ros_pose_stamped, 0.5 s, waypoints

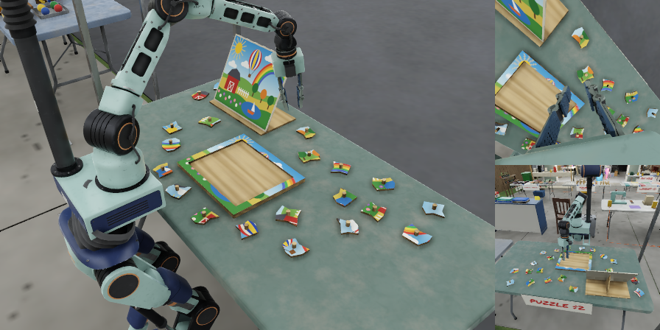R 650 3 229, 16 -1 -99, 85 -51 14, 34. Base. Camera -284 -1068 1019, 46 66 -59, 81 -59 -3
pose: {position: {x: 0.6500, y: 0.0027, z: 0.2294}, orientation: {x: 0.867, y: 0.492, z: 0.066, w: 0.042}}
gripper: {position: 0.0344}
base: {forward: 0.0000, left: 0.0000, turn_left: 0.000}

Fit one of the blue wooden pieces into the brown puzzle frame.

pose: {position: {x: 0.5575, y: 0.1720, z: 0.1732}, orientation: {x: 0.775, y: 0.630, z: 0.034, w: 0.031}}
base: {forward: -0.0002, left: 0.0001, turn_left: 0.000}
